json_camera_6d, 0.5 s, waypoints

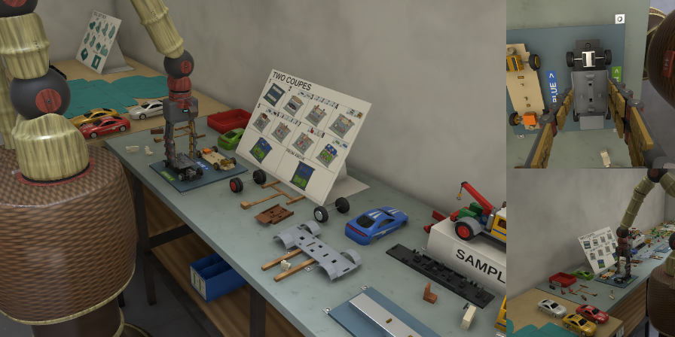R -213 -38 1356, -4 89 45, -81 23 -53, 54. Base. Camera 647, 1 -89 -46
{"arm": {"position": [-0.213, -0.038, 1.356], "rotation": [0.579, 0.388, -0.717, -0.815, 0.232, -0.532], "gripper": 0.054}, "base": [0.000, 0.000, 0.000]}

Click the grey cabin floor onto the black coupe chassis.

{"arm": {"position": [-0.214, -0.026, 1.362], "rotation": [0.586, 0.381, -0.715, -0.810, 0.242, -0.535], "gripper": 0.035}, "base": [0.000, 0.000, 0.000]}
